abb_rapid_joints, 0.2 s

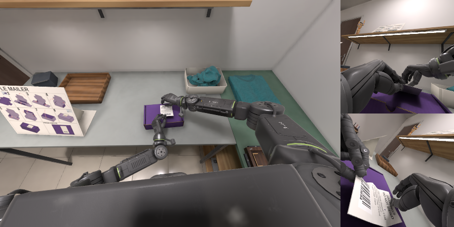R joints 57 34 -92 82 -28 1 91, 561 -15 86, 29 41 -87, 50 71 50, 9, tips 13 31 103, 18 52 105, 3 53 105, -11 53 102, -23 55 92. L joints 12 19 -70 91 94 67 -25, 460 -6 104, 83 -48 -29, -55 -58 -60, 0, tips 12 -33 105, 20 -40 105, 5 -43 104, -8 -35 50, -18 -34 45. Torso joints 806. Base. Head -6 57. Camera 121 -8 663, 54 -5 -84, -10 -100 0
T_ROB_R: MoveAbsJ [56.6,34.2,-91.5,82.1,-27.6,1.3,90.8], vmax, fine, tool0;
T_ROB_R: g_MoveTo 9.2;
T_ROB_R: Set_thumb [13.2,30.7,103.4];
T_ROB_R: Set_index [17.8,52.4,105.5];
T_ROB_R: Set_middle [3.2,52.7,105.4];
T_ROB_R: Set_ring [-10.6,53.3,102.2];
T_ROB_R: Set_little [-23.1,54.9,91.9];
T_ROB_L: MoveAbsJ [12.3,18.9,-70.5,91.1,94.4,67.1,-24.8], vmax, fine, tool0;
T_ROB_L: g_MoveTo 0.0;
T_ROB_L: Set_thumb [11.6,-33.3,104.6];
T_ROB_L: Set_index [20.0,-39.7,104.8];
T_ROB_L: Set_middle [4.9,-43.1,104.5];
T_ROB_L: Set_ring [-8.0,-35.1,50.0];
T_ROB_L: Set_little [-18.2,-34.0,45.0];
Set_torso [806.5];
Set_base [0.0,0.0,0.0];
Set_head [-5.6,57.4];

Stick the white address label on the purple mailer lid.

T_ROB_R: MoveAbsJ [56.1,33.9,-91.1,81.5,-27.8,1.6,90.6], vmax, fine, tool0;
T_ROB_R: g_MoveTo 16.9;
T_ROB_R: Set_thumb [12.2,22.7,105.4];
T_ROB_R: Set_index [17.8,52.5,105.5];
T_ROB_R: Set_middle [3.2,52.8,105.4];
T_ROB_L: MoveAbsJ [12.2,18.9,-70.4,91.2,94.5,67.1,-24.9], vmax, fine, tool0;
T_ROB_L: Set_thumb [13.0,-38.2,102.5];
T_ROB_L: Set_index [19.0,-36.9,103.8];
T_ROB_L: Set_middle [5.3,-40.6,102.7];
T_ROB_L: Set_ring [-8.0,-35.2,49.9];
T_ROB_L: Set_little [-18.0,-34.0,44.9];
Set_base [0.0,0.1,0.0];
